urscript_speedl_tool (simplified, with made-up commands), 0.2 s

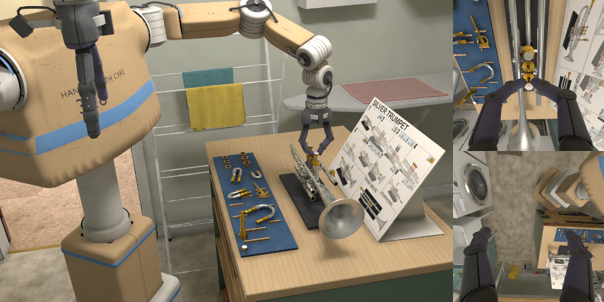R -199 214 598, 0 100 0, -17 0 99, 126, tips 0 -74 146, 0 74 147. L 232 601 1183, 0 100 0, 99 0 17, 7, tips 0 12 145, 0 -11 145. Base. Camera 784, -3 44 90, 100 6 0

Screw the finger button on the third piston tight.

right: speedl(in_tool([-0.002, 0.000, 0.000, 0.00, 0.00, 0.00]), a=5)
right: rq_move(0)
right: set_thumb([0.000, 0.000, 0.000])
right: set_index([0.000, 0.000, 0.000])
left: speedl(in_tool([-0.003, 0.002, -0.003, 0.02, 0.02, 1.80]), a=5)
left: rq_move(255)
left: set_thumb([0.000, 0.009, 0.000])
left: set_index([0.000, -0.021, 0.004])
set_base([0.000, 0.000, 0.00])
